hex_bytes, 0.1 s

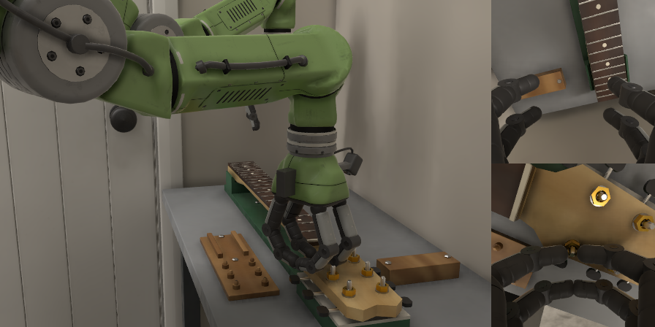R 79 308 688, 0 100 0, 67 0 -74, 7, tips 19 -12 131, 18 12 131, -18 6 130, -18 -6 130. L 62 207 1162, 0 100 0, -100 0 3, 66, tips 19 41 146, 18 -41 146, -18 -41 146, -18 41 146. Base. Camera 1222, 0 24 97, 100 0 0

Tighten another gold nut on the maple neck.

7F57F57FF80280087FFFF8008127F6800800800800800800800800800800800800800800800791800800800800800800800800800800800800800800800
